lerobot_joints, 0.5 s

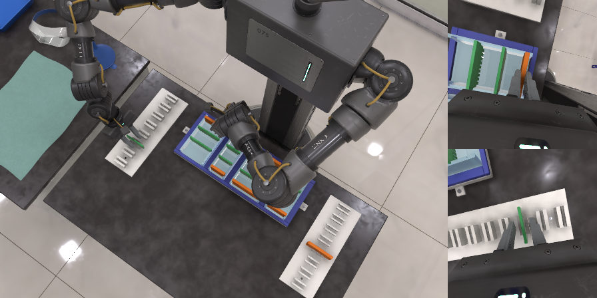R joints 80 56 -120 96 -36 11 -141, 453 -334 37, 0 43 -90, 100 0 0, 30. L joints 67 -10 -114 110 -51 -39 -74, 244 -134 46, 0 -44 -90, -100 0 0, 9. Torso joints 871. Base. Camera 712 204 1454, -27 -18 -95, -57 82 1
{"right_j1.pos": 79.8, "right_j2.pos": 55.6, "right_j3.pos": -120.3, "right_j4.pos": 96.3, "right_j5.pos": -35.9, "right_j6.pos": 10.6, "right_j7.pos": -141.0, "right_grip.pos": 27, "left_j1.pos": 67.2, "left_j2.pos": -9.8, "left_j3.pos": -114.5, "left_j4.pos": 110.0, "left_j5.pos": -50.5, "left_j6.pos": -38.9, "left_j7.pos": -73.9, "left_grip.pos": 8, "t1.pos": 870.9, "forward.pos": 0.0, "left.pos": 0.0, "turn_left.pos": 0.0}

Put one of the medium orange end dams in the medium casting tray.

{"right_j1.pos": 79.8, "right_j2.pos": 55.6, "right_j3.pos": -120.3, "right_j4.pos": 96.3, "right_j5.pos": -35.9, "right_j6.pos": 10.6, "right_j7.pos": -141.1, "right_grip.pos": 0, "left_j1.pos": 67.1, "left_j2.pos": -9.7, "left_j3.pos": -114.6, "left_j4.pos": 110.1, "left_j5.pos": -50.4, "left_j6.pos": -39.1, "left_j7.pos": -74.0, "left_grip.pos": 29, "t1.pos": 870.8, "forward.pos": 0.0, "left.pos": 0.0, "turn_left.pos": 0.0}
